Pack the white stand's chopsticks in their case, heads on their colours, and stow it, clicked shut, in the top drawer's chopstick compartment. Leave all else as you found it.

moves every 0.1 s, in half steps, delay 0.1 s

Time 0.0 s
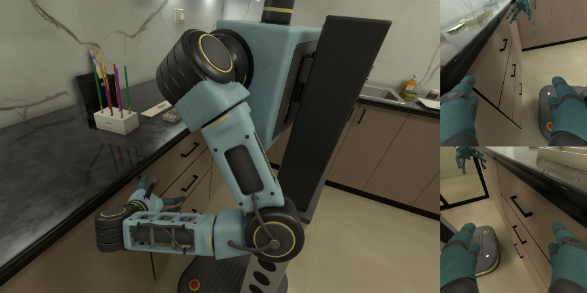C533 R519621479435549442434503575112t519434631i519566631m481566631r481434631e600571454 L469620361519543588591526467112t519566631i519434631m481434631r481566631e531574304

hold
R499504499 L499506499
R499518499e500518500 L499520499e500518500
R499538499e500536500 L499538499e500536500
R500556500e497552500 L500556500e500552500
R500564500e497558500 L500564500e499556501
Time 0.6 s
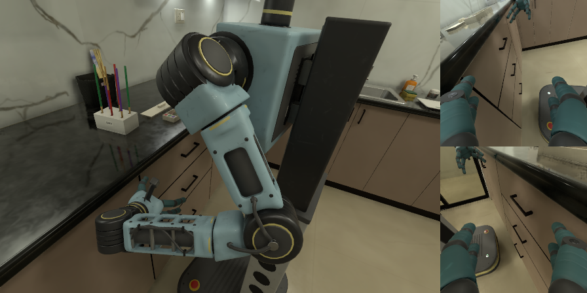C533 R519623479435549442434503575112t519434631i519566631m481566631r481434631e599573454 L469622361519543588591526467112t519566631i519434631m481434631r481566631e531577304

R500562500e497558500 L500562500e499556501
R500556497e500556500 L500556497e500556500
R500544497e504552499 L500544497e503554497
Re506538500 L500528497e503540497
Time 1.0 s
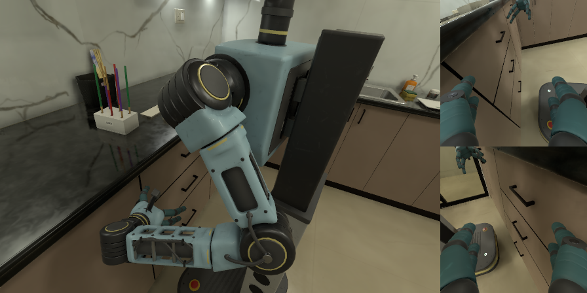C533 R519633479435549442434503575112t519434631i519566631m481566631r481434631e599582454 L469632361519543588591526467112t519566631i519434631m481434631r481566631e531586304

R500512500
hold
hold
hold
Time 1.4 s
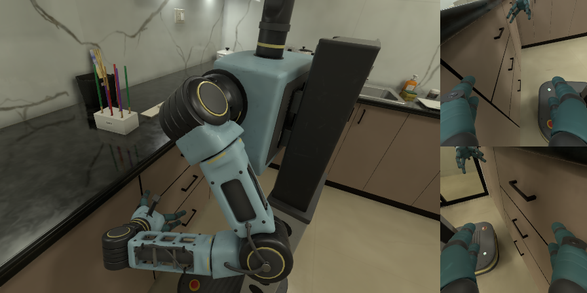C533 R519636479435549442434503575112t519434631i519566631m481566631r481434631e600587454 L469635361519544588591526467112t519566631i519434631m481434631r481566631e531591303

R486480496504494504500t500506500i500494500m500494500r500506500 L499514484491496511500t500494500i500506500m500506500r500494500
R471456494510486508500t500512500i500488500m500488500r500512500 L497530467480492523500t500488500i500512500m500512500r500488500
R449424492516474515500t500512500 L497552443464484541500t500488500i500512500m500512500r500488500
R431398489520466519500t500511500i500489500m500489500r500511500 L497570422450478555500t500489500i500511500m500511500r500489500
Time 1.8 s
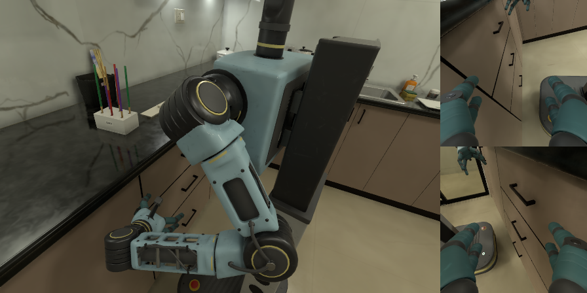C533 R516633479436549440431499573100t519442632i519558632m481558632r481442632e599587455 L469638358514550586590531468100t519558631i519441631m481441631r481559631e533589303

R417374486524458524500t500511500i500489500m500489500r500511500 L497586404438474569500t500489500i500511500m500511500r500489500
R410358484528452526500t500511500i500489500m500489500r500511500 L497594392432472577500t500489500i500511500m500511500r500489500e585416523
R408348481531448529500t500511500i500491499m500489500r500511500 L497594392431472576500t500489500i500511500m500511500r500489500e566418505
R499500493501498499500t500498500i500508499m500505499r500500499 L499496501506502495500t500489500i500511500m500511500r500489500e494506500
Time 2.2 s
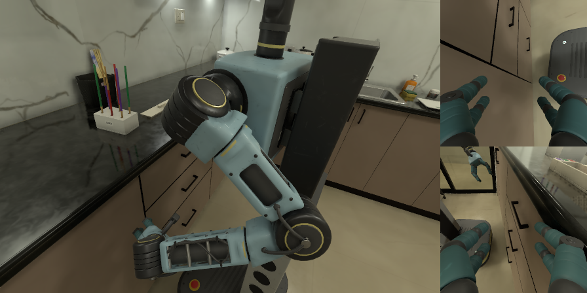C533 R508619478442549435421487560068t519456631i519540632m481542632r481454632e595586462 L467652344480573565579552467075t519544631i519454631m481454631r481546631e545580307

Ri500509499m500507499 Lt500489500i500511500m500511500r500489500
Ri500511499m500509499 Lt500489500i500511500m500511500r500489500
Ri500510498m500506498 Lt500488500i500512500m500512500r500488500
R497504503i500510498m500506498r500499500 L501494507503502495500t500488500i500512500m500512500r500488500
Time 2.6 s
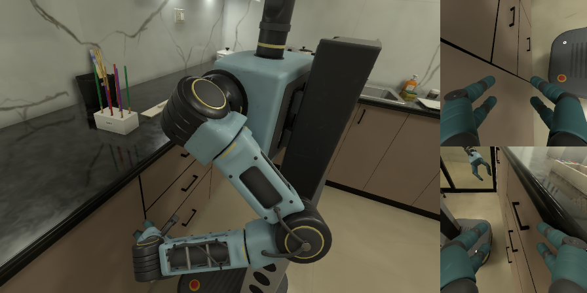C533 R508619476443550435420487559074t519453632i519543632m481546632r481453631e595586462 L467650346486570570581549468049t519531631i519466631m481466631r481534631e545580307

Ri500510498 Lt500489500i500513500m500513500r500487500
Ri500510499 Lt500494500i500508500m500508500r500492500
Ri500511499 Lt500496500i500506500m500506500r500494500
Rt500501500i500503500m500500499r500503501 Lt500496499i500504499m500504499r500495499
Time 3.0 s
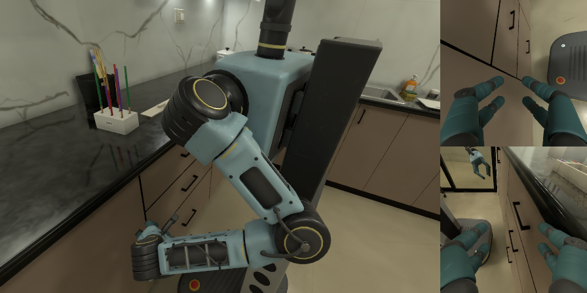C533 R508619476444550434420487558076t519452631i519545631m481548631r481453631e595586462 L468649346487569571582548468025t519520631i519478632m481478632r481522632e544581307

R504488502t500511499i500489500m500488500r500513500 L496510493494498505500t500499500r500498500
R513466496i500488500m500487500 L494524484486494515500i500502500m500502500r500498500e514488504
R523432487503500500500t500511500i500488500m500487500r500512500 L495542467477490529500r500499500e523472498
R530400476510498505500t500512500i500488500m500488500r500512500 L497556452467484541500i500501500m500501500e529460493
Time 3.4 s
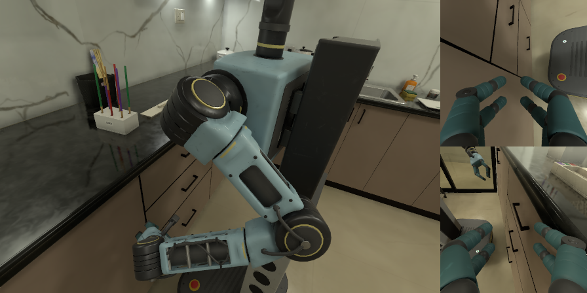C533 R509617476444551435420487559059t519462631i519537631m481539631r481463631e596585462 L467652345483572568580550467021t519518631i519481631m481481631r481519631e545580308

R495384470530492516500t500512500i500490500m500488500r500511500 L501558435459482547500e531456502
R444384470554484530500t500506499i500490498m500491499r500510498 L502556428455482549500e528456499
R392394473572478538500t500501500i500499500m500499500r500501500 L504546432458484540500e524464503
R362402478580476544500t500506499i500491498m500492498r500509498 L504536445464486532500e518474502
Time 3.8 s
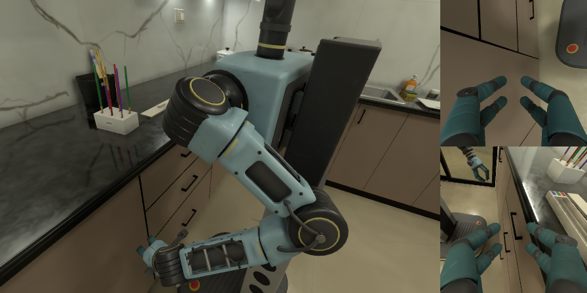C533 R507600472442557442419469551037t519473631i519525631m481527631r481474630e601582461 L466661335459577550569562462020t519518631i519482631m481482631r481518631e549574307

R350408479580474541500t500517495i500476492m500476492r500524492 L503522462475490520500
R345412480580474538500t500501500i500498500m500498500r500502500e400468592 L503512479
R347416471580474533500t500497502i500506502m500505502r500494502e379468587
R349420455579474528500t500492503e355478569
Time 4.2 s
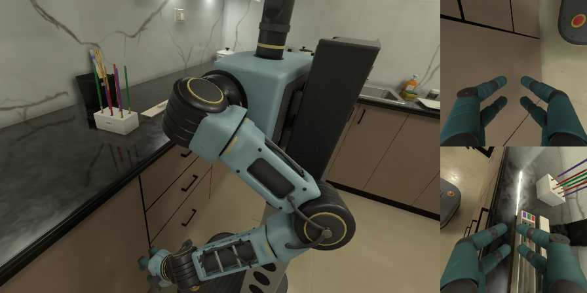C533 R483586469436566460424437518017t519480629i519514628m481516628r481485628e589578474 L467664329448577537564564457020t519518631i519482631m481482631r481518631e552571307

R356422430580472523500e333484551
R366424408581470518500e317486530
R386432382587468516500
R408440359591464512500
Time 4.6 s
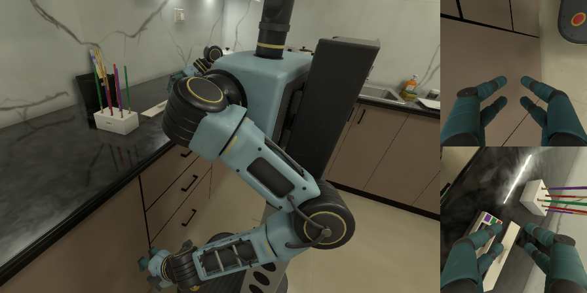C533 R461574459433572480432430476033t519475631i519524631m481525631r481475631e564575484 L467665329448577536564564457020t519518631i519482631m481482631r481518631e552571308

R443456347599460505500
R480474343605456500500
R513492359602458494500
R535504383595460489500e382422464
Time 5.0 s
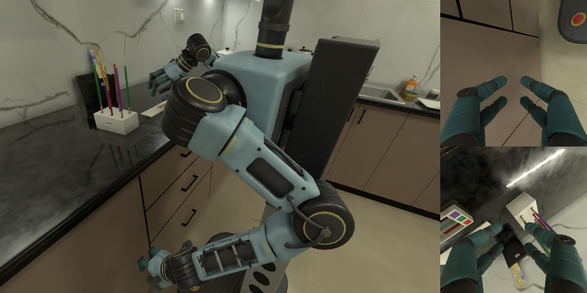C533 R452568436433574505444455430033t519475631i519525631m481525631r481475631e535569482 L466665329448577536564564457020t519518631i519482631m481482631r481518631e552571308

R541510414580466487500e409414474
R539512441563474489500e434414484
R527510465540484491500e457436488
hold
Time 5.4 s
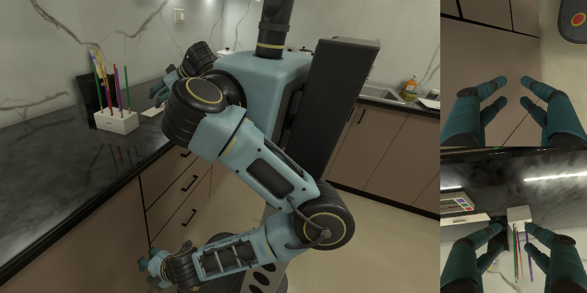C533 R457570423434571526458494410033t519475631i519525631m481525631r481475631e519556477 L466665329448577536564564457020t519518631i519482631m481482631r481518631e552571308

R507502493507496496500
hold
hold
hold
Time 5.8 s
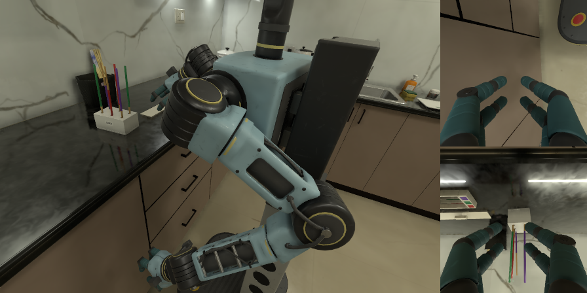C533 R459570422435571528460500408033t519475631i519525631m481525631r481475631e516552476 L467665329448577536564564457020t519518631i519482631m481482631r481518631e552571308

hold
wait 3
B500498501
B503488512
R503498500 B508473528
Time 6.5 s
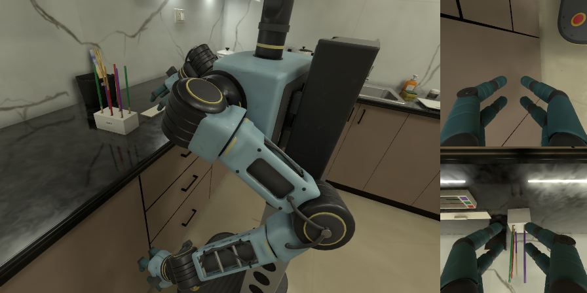C533 R459570421435571528460500408033t519475631i519525631m481525631r481475631e516552476 L467665329448577536565564458020t519518631i519482631m481482631r481518631e552571308

B513459544
L504496507498500501500 B514452550
B513454548
B510465537
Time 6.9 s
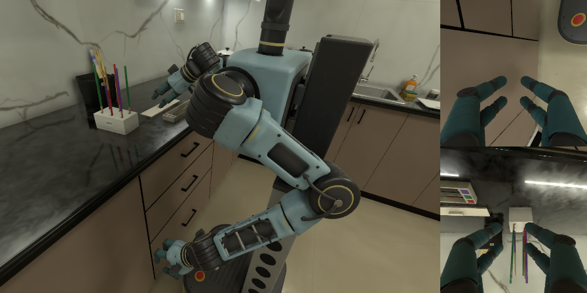C533 R458570427433571521470500405033t519475631i519525631m481525631r481475631e509552488 L476665336444577531568564465020t519518631i519482631m481482631r481518631e563571324

B506482520
hold
hold
hold
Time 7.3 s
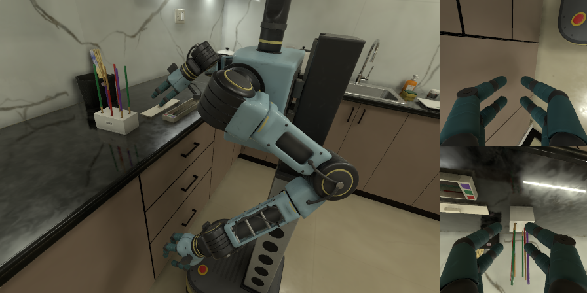C533 R456570430431571516477500403033t519475631i519525631m481525631r481475631e503552494 L481665340442577527571564469020t519518631i519482631m481482631r481518631e569571334

hold
hold
hold
hold
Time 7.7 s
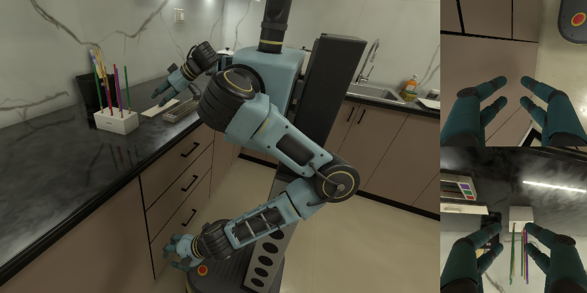C533 R457570430431571516477500403033t519475631i519525631m481525631r481475631e503552494 L481665340442577527571564469020t519518631i519482631m481482631r481518631e568571334

hold
hold
hold
R480500505e500484504
R457500510e502470511
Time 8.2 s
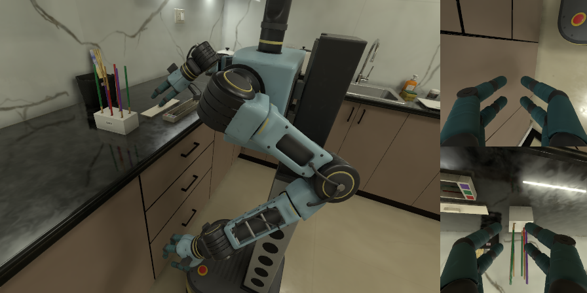C533 R457570430431571516477500403033t519475631i519525631m481525631r481475631e503552494 L481665340442577527571564469020t519518631i519482631m481482631r481518631e568571334

R428500516500498500500e504470514
R411502520
R413500519
R428500516
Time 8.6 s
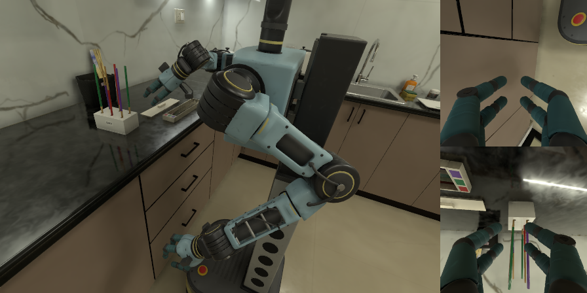C533 R447570432432571516477500403033t519475631i519525631m481525631r481475631e504548495 L481665340442577527571564469020t519518631i519482631m481482631r481518631e568571334

R455498511501498502500
R478498506
hold
hold
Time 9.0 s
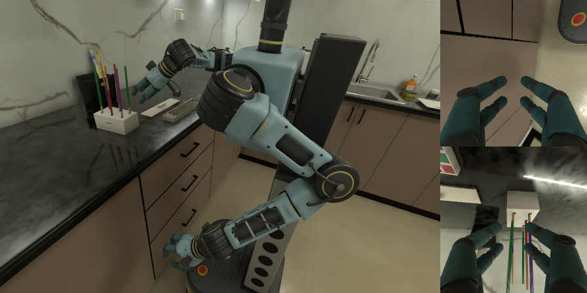C533 R438570434431571516478500402033t519475631i519525631m481525631r481475631e503547495 L481665340442577527571564469020t519518631i519482631m481482631r481518631e568571334

hold
R481506507497500502500t500505500i500495500m500495500r500505500
R462510514493500504500
R446514519490502506500t500505500i500495500m500495500r500505500
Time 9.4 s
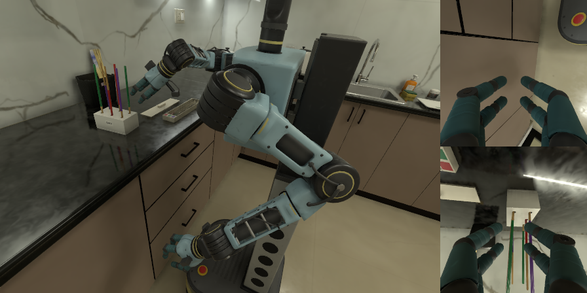C533 R437570434431571515478500402032t519476631i519524631m481525631r481476631e503547495 L481665340442577527571564469020t519518631i519482631m481482631r481518631e568571334

R445514522490502506500t500505500i500495500m500495500r500505500
R461510517t500505500i500495500m500495500r500505500
Rt500505500i500495500m500495500r500505500
Rt500505500i500495500m500495500r500505500
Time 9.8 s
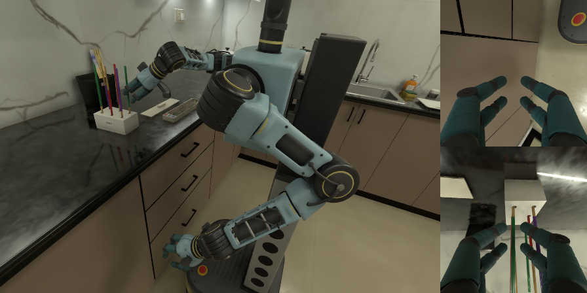C533 R428573438429570512477494403017t519483631i519517631m481518631r481483631e504549496 L481665340442577527571564469020t519518631i519482631m481482631r481518631e568571334

Rt500505500i500495500m500495500r500505500
Rt500505500i500495500m500495500r500505500
Rt500505500i500495500m500495500r500505500
Rt500505500i500495500m500495500r500505500
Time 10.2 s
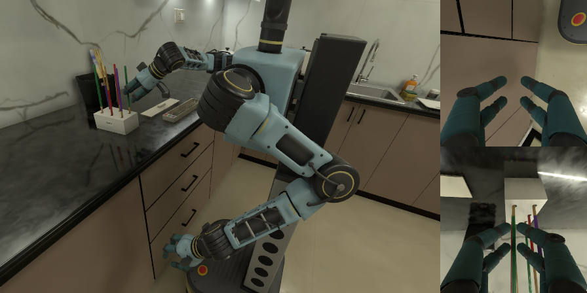C533 R428573438429569512477494403006t519489631i519512631m481512631r481488631e505550496 L481665340442577527571564469020t519518631i519482631m481482631r481518631e568571334

Rt500505500i500495500m500495500r500505500
Rt500504500i500495500m500499500r500501500
Rt500502499i500497498m500496498r500504498
Rt500503498i500494497m500493497r500507497
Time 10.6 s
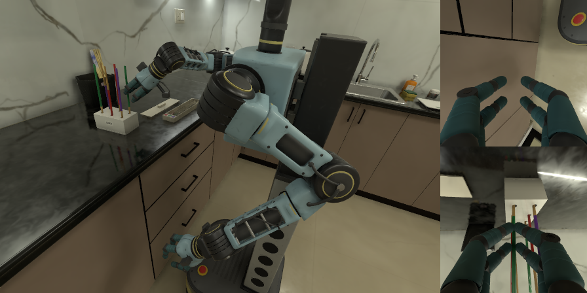C533 R428573438429569512477494403000t519494632i519508632m481510632r481490632e505550496 L481665340442577527571564469020t519518631i519482631m481482631r481518631e568571334

Rt500502498i500496497m500494497r500506497
Rm500495498
hold
R502486499i500497499r500505498
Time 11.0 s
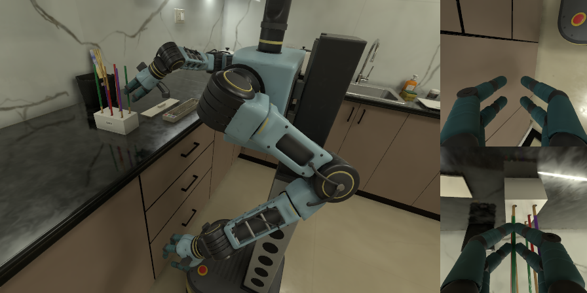C533 R428573438429569512477494403000t519494630i519507630m481510631r481491631e505550496 L481665340442577527571564469020t519518631i519482631m481482631r481518631e568571334

R503464501
R504436502
R505410504
R514400515504496495500
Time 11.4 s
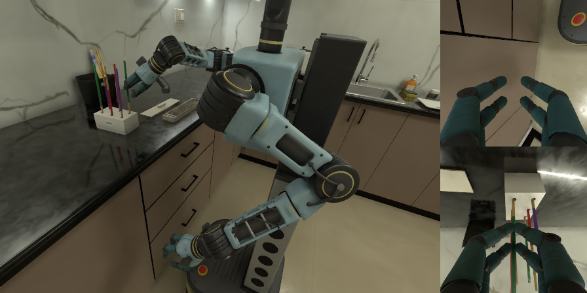C533 R428567438429569512478494403000t519494630i519507631m481510631r481491631e504548496 L481665340442577527571564469020t519518631i519482631m481482631r481518631e568571334

R533398534508486486500
R557426559517474471500
R580466584527458453500
R591510597535446438500
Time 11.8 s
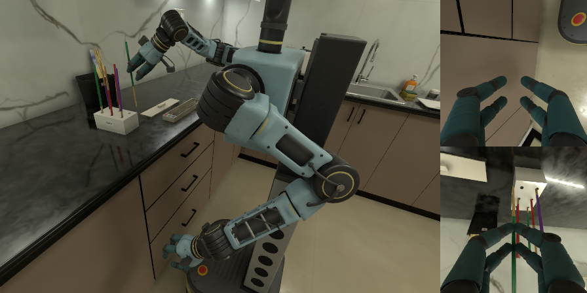C533 R433553444435575510485501401000t519494630i519507631m481510631r481491631e505540498 L481665340442577527571564469020t519518631i519482631m481482631r481518631e568571334

R588542601538438429500e555482551 Le501500502
R580564594541436425500e549474540
R572576590541434425500e538458528
R566582584540434424500e530448519
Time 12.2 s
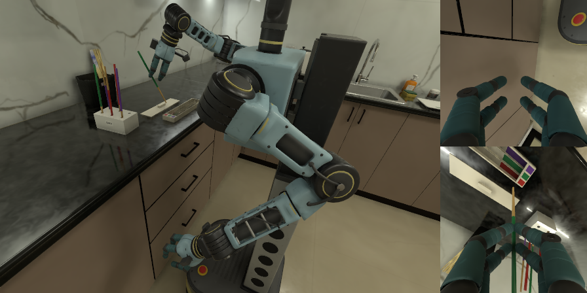C533 R447559459462592511522521405000t519494630i519507631m481510631r481491631e514537506 L481665340442577527571564469020t519518631i519482631m481482631r481518631e568571334

R562584581541436423500e519442507
R558584579541436425500e506438494
R556584578541436425500e495440484
R554582575540438428500e485448476
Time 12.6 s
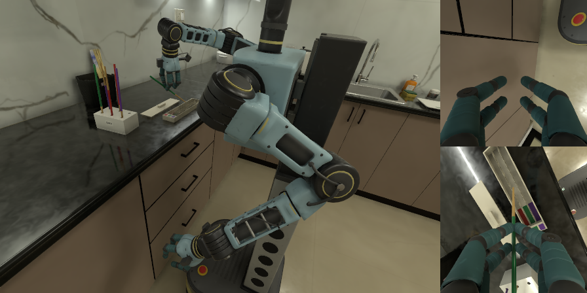C533 R458573473496597525563522426000t519494630i519507631m481510631r481491631e518528508 L481665340442577527571564469020t519518631i519482631m481482631r481518631e568571334

R549578568538442432500e477456470
R543568558532450442500e472474470
R532554544526460455500
R522536528519474470500
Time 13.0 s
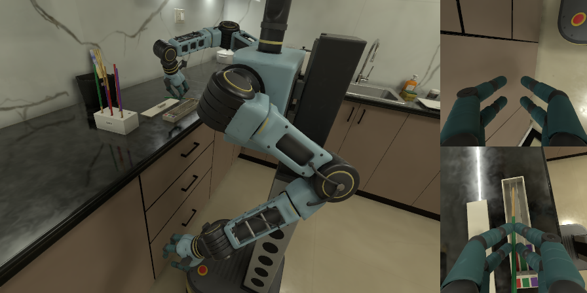C533 R465584483517588544586508450000t519494630i519507631m481510631r481491631e515521505 L481665340442577527571564469020t519518631i519482631m481482631r481518631e568571334

R514520515
R508508505505494492500
hold
hold
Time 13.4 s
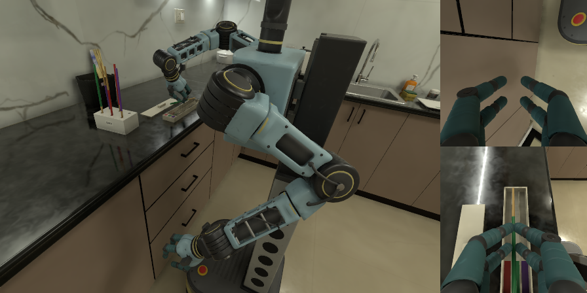C533 R468589487523582553592500461000t519494630i519507631m481510631r481491631e513521503 L481665340442577527571564469020t519518631i519482631m481482631r481518631e568571334

hold
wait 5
R506510501
R508522505501502502500
R509532506
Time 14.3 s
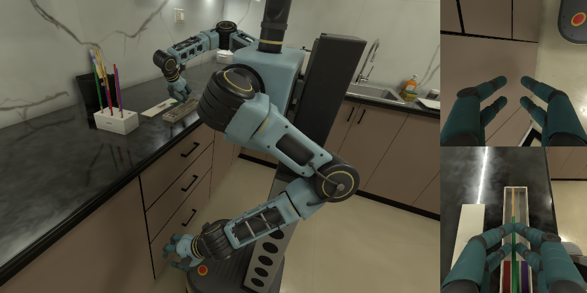C533 R468589487523581553592500461000t519494630i519507631m481510631r481491631e512521503 L481665340442577527571564469020t519518631i519482631m481482631r481518631e568571334

R509532506
R505524504
hold
hold
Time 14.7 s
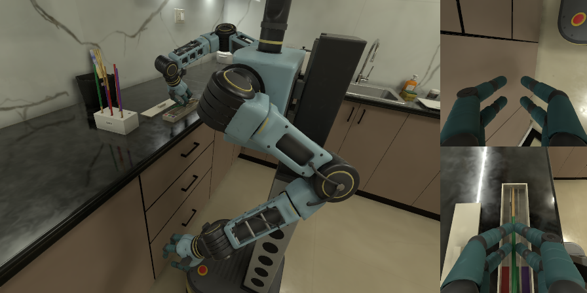C533 R469594488523581554592500460000t519494630i519507631m481510631r481491631e512524503 L481665340442577527571564469020t519518631i519482631m481482631r481518631e568571334

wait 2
R503498501t500500499i500499499m500497499r500503499
Rt500492500i500506500m500504499r500496499
R503496501t500484501i500515501m500513500r500487500
R503492501t500483501i500517501m500515500r500485500
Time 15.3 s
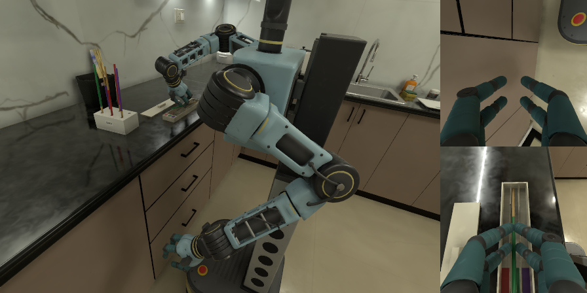C533 R469595488523581553592500460000t519492630i519508630m481510631r481490631e513524504 L481665340442577527571564469020t519518631i519482631m481482631r481518631e568571334

R502474499498500501500
R499452491498504504500
R489432471490516518500
R478420445483530534500e514466500
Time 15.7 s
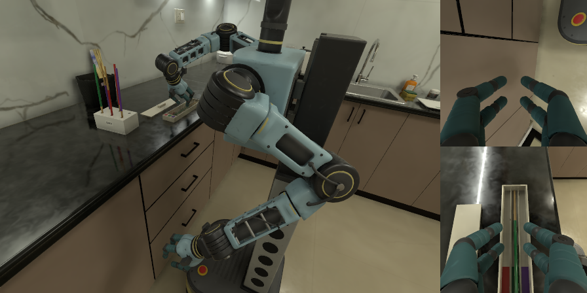C533 R469592488522582553592501460032t519476631i519524631m481524631r481476631e514523504 L481665340442577527571564469020t519518631i519482631m481482631r481518631e568571334

R467426420473544552500e514468500
R461438402468552562500e514472500
R458452390465558569500
R456458386463562573500
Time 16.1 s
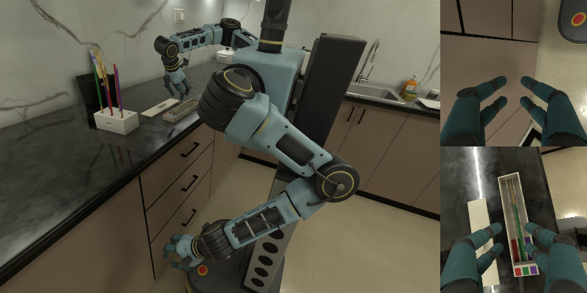C533 R464581478511591540580515442033t519475631i519525631m481525631r481475631e516518504 L481665340442577527571564469020t519518631i519482631m481482631r481518631e568571334

R453462383461562574500
R450466381461562574500
R449468379461562574500e484488482
R448468374461562574500e475482471
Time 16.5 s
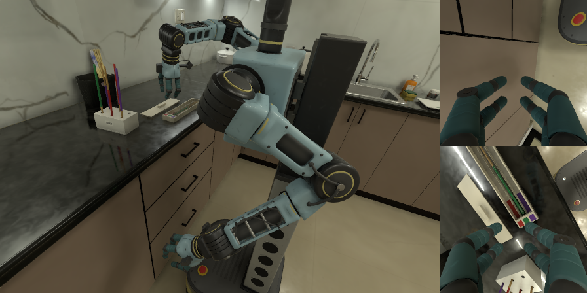C533 R456574459483596522547527416033t519475631i519525631m481525631r481475631e516516504 L481665340442577527571564469020t519518631i519482631m481482631r481518631e569571334

R449468369459560575500
R451468368461560574500
R453472371462554568500
R452476381465548562500
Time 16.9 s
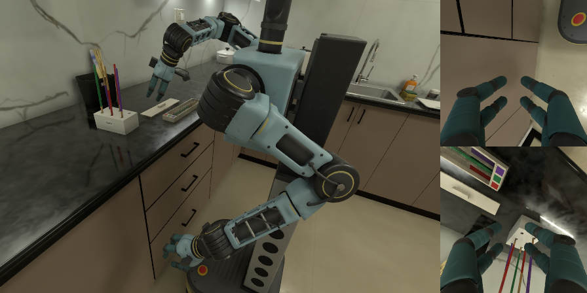C533 R448570442455588515510522403033t519475631i519525631m481525631r481475631e510513497 L481665340442577527571564469020t519518631i519482631m481482631r481518631e568571334

R449484414475534546500
R450488449484522531500
R462494481
R480498494
